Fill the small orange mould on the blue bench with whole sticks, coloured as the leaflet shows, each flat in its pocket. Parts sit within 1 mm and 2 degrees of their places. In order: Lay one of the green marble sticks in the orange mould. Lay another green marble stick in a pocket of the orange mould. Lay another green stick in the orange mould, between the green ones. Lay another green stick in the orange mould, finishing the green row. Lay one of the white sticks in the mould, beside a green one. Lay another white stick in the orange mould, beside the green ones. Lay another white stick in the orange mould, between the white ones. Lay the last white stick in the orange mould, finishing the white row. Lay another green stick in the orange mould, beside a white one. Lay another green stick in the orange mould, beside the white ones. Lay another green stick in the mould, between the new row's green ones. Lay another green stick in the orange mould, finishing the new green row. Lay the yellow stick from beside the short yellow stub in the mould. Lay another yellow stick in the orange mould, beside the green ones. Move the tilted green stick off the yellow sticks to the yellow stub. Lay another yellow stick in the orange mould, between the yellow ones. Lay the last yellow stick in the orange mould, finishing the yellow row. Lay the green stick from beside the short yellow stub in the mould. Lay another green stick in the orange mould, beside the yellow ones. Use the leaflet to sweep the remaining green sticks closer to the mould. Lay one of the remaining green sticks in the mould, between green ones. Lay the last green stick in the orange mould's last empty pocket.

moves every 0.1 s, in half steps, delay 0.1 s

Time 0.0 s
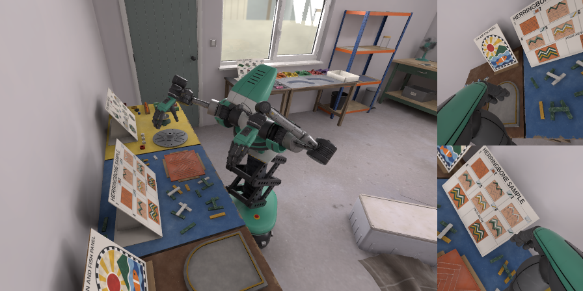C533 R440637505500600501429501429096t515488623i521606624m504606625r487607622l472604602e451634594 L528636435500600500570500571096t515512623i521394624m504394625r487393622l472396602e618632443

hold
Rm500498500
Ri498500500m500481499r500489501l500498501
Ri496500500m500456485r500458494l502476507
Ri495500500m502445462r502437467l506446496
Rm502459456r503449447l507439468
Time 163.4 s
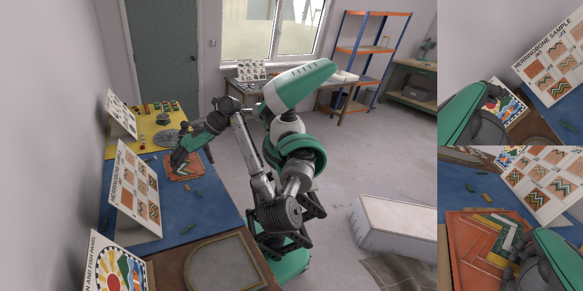C533 R457709520521595476459486410003t518533607i518558609m507545563r490543556l478542551e533648572 L486609387500600500598500521096t515512623i521394624m504394625r487393622l472396602e548623348

Rt500503499i501497498
Rt500500501i500499500
Rt500499500i500501500
Rt500498500i500502500
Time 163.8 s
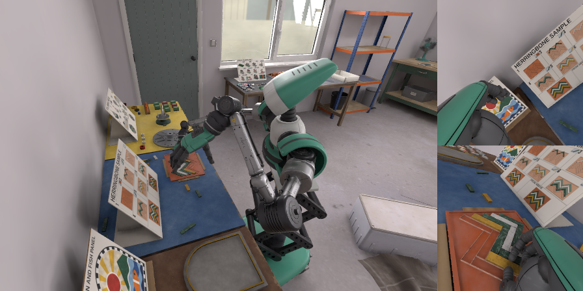C533 R457709520521595476459486410004t518533607i518559609m507545563r490543556l478542551e533648572 L486609387500600500598500521096t515512623i521394624m504394625r487393622l472396602e548623348

Rt500497500i500503500
R502500499t500496500i500503500
Ri499505500m500499504r500498503l501498502
Ri499504499m500498507r500497504l500499503
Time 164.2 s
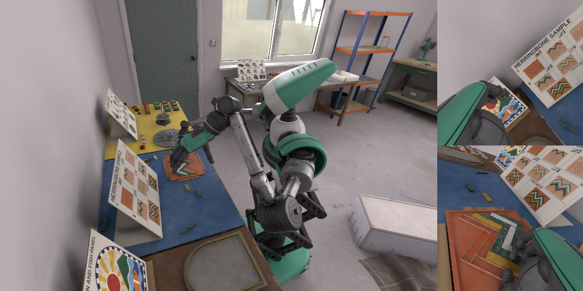C533 R457709520521595476459486410009t518529607i518562609m507545563r490543556l478542551e533648572 L486609387500600500598500521096t515512623i521394624m504394625r487393622l472396602e548623348

Rm500498507r500498507l501498506
Rm500500506
Rm500501504r500500504l500500503
Rm500501503l500500502
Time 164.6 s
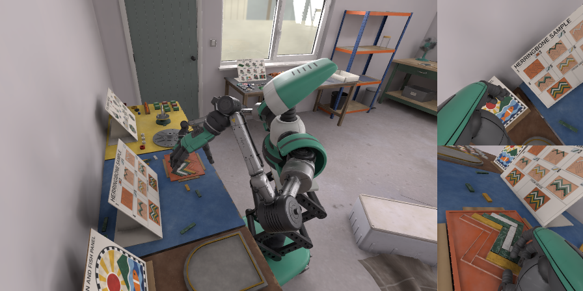C533 R457709520521595476459486410011t518528607i517565608m507543572r490540563l479539557e533648572 L486609387500600500598500521096t515512623i521394624m504394625r487393622l472396602e548623348

Rr500500502
hold
Rl501500501
R502488499t499495501i499505500
R506468499501502502500t499490500i499511500
R525452500505508504500t498485504i498515505
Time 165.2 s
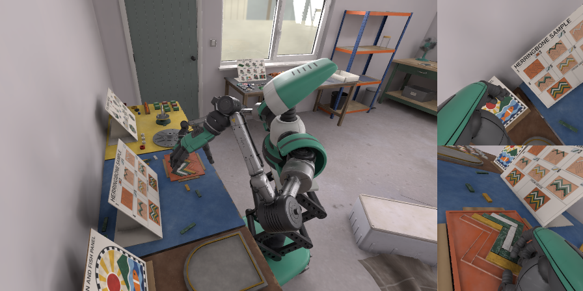C533 R457708520521595476459486410015t517526607i517568608m507544574r490540566l479539559e534647573 L486609387500600500598500521096t515512623i521394624m504394625r487393622l472396602e548623348

R555448497510518506500t497485510i498517513e565456569
R584450495515524510500t498485515i499514516
R603456492516530512500t502483513i500515511
R611462490517532511500t503487507
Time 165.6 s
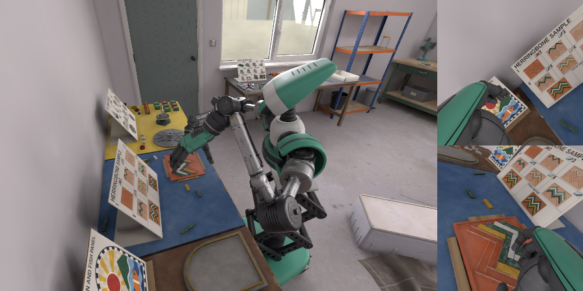C533 R467699520514597481450490414042t515509618i515588621m507544574r490540566l479539559e545640584 L486609387500600500598500521096t515512623i521394624m504394625r487393622l472396602e548623349

R614468488519532510500t501493502i500506501
R607470487518530508500t498498500
R591476487516526505500
R572482490514520504500
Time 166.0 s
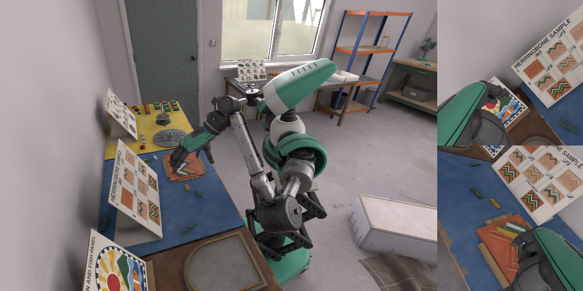C533 R489692519502600492432496427059t516496625i515598626m507544574r490540566l479539559e566631594 L486609387500600501598500521096t515512623i521394624m504394625r487393622l472396602e548623349

R551488493510514501500
R534492495507508501500
hold
R504498500
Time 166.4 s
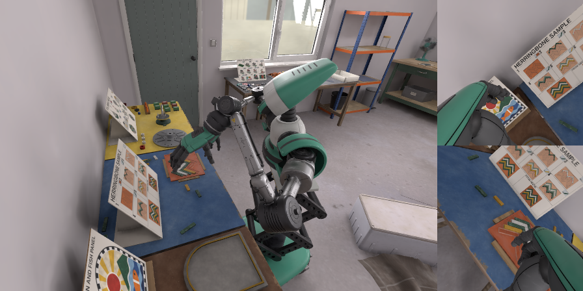C533 R500689517500600500424500435060t515496625i515598626m507544574r490540566l479539559e574628596 L486609387500600500598500521096t515512623i521394624m504394625r487393622l472396602e548623348

hold
hold
R500498500 L500498500
R500490500e502490499 L502488499e503490501
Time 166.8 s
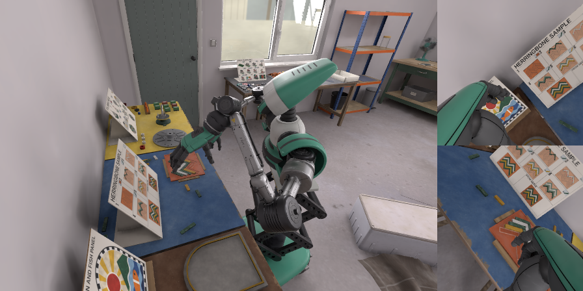C533 R501689517500600500424500435060t515496625i515598626m507544574r490540566l479539559e574627596 L486609387500600500598500521096t515512623i521394624m504394625r487393622l472396602e548623349

R500476500e502478499 L504476500e504478503
R500462500e504466500 L504460500e506464503
R503452501501500502500e506462499 L504452500e503458505
R502446499e506460499 L503446501501500502500e496458509
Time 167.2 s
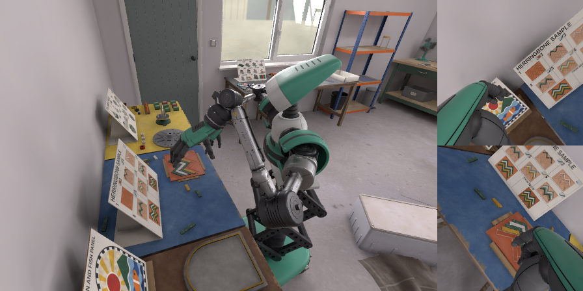C533 R501683517500600500424500435060t515496625i515598626m507544574r490540566l479539559e574624596 L486603387500600501598500521096t515512623i521394624m504394625r487393622l472396602e549618349

R502452499e504464500 L501452502e498462508
R500462500e504470498 L498464501e501466506
R500470500e504472498 L497472499e504470503
R500466500e502470499 L500466500e503466505
